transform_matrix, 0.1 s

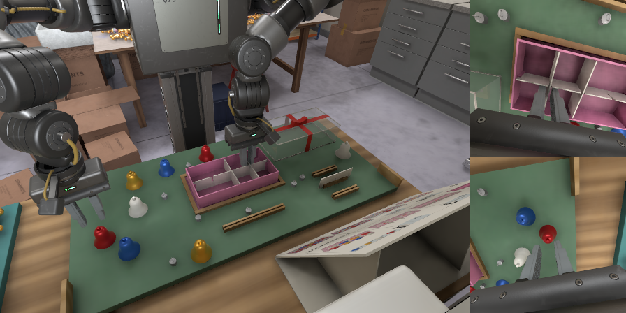R 559 -356 105, 0 0 -100, 12 -99 0, 24. L 480 24 55, 0 0 -100, 3 -100 0, 10. Base. Camera 963 -211 540, -70 29 -66, 38 93 0
right matrix: 0.993 0.119 0.000 0.559 0.119 -0.993 0.002 -0.356 0.000 -0.002 -1.000 0.105; gripper: 0.024
left matrix: 1.000 0.027 0.003 0.480 0.027 -1.000 0.002 0.024 0.003 -0.002 -1.000 0.055; gripper: 0.010
base: 0.000 0.000 0.000

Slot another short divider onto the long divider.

right matrix: 0.993 0.118 -0.001 0.560 0.118 -0.993 0.002 -0.355 -0.001 -0.002 -1.000 0.104
left matrix: 1.000 0.027 0.002 0.481 0.027 -1.000 0.002 0.024 0.002 -0.002 -1.000 0.055; gripper: 0.014
